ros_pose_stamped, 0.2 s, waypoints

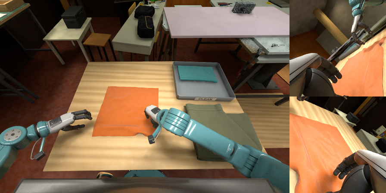R 383 -33 776, 0 0 -100, 89 46 0, 41, tips 15 20 124, 21 74 126, 4 77 125. L 376 284 782, 32 -43 -84, -53 66 -54, 42, tips 15 -19 125, 21 -75 126, 4 -76 126. Base. Head 0 55. Camera 160 0 1302, 57 0 -82, 0 -100 0
right_pose: {position: {x: 0.3832, y: -0.0332, z: 0.7764}, orientation: {x: 0.520, y: 0.854, z: 0.000, w: 0.001}}
right_gripper: {position: 0.0405}
right_thumb: {thumb_x: 0.0152, thumb_y: 0.0201, thumb_z: 0.1244}
right_index: {index_x: 0.0212, index_y: 0.0744, index_z: 0.1255}
right_middle: {middle_x: 0.0040, middle_y: 0.0769, middle_z: 0.1252}
left_pose: {position: {x: 0.3758, y: 0.2838, z: 0.7821}, orientation: {x: -0.315, y: 0.907, z: -0.267, w: 0.085}}
left_gripper: {position: 0.0417}
left_thumb: {thumb_x: 0.0150, thumb_y: -0.0188, thumb_z: 0.1246}
left_index: {index_x: 0.0211, index_y: -0.0752, index_z: 0.1256}
left_middle: {middle_x: 0.0042, middle_y: -0.0757, middle_z: 0.1259}
base: {forward: 0.0000, left: 0.0000, turn_left: 0.000}
head: {pan: 0.000, tilt: 0.961}

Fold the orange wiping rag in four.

right_pose: {position: {x: 0.3942, y: -0.0342, z: 0.7784}, orientation: {x: 0.546, y: 0.838, z: 0.000, w: 0.001}}
right_gripper: {position: 0.0409}
right_thumb: {thumb_x: 0.0152, thumb_y: 0.0181, thumb_z: 0.1244}
right_index: {index_x: 0.0212, index_y: 0.0754, index_z: 0.1255}
right_middle: {middle_x: 0.0040, middle_y: 0.0749, middle_z: 0.1252}
left_pose: {position: {x: 0.3867, y: 0.2749, z: 0.7846}, orientation: {x: -0.367, y: 0.896, z: -0.234, w: 0.082}}
left_gripper: {position: 0.0421}
left_thumb: {thumb_x: 0.0152, thumb_y: -0.0190, thumb_z: 0.1246}
left_index: {index_x: 0.0211, index_y: -0.0755, index_z: 0.1256}
left_middle: {middle_x: 0.0041, middle_y: -0.0753, middle_z: 0.1253}
base: {forward: -0.0001, left: -0.0001, turn_left: 0.000}
head: {pan: -0.002, tilt: 0.960}
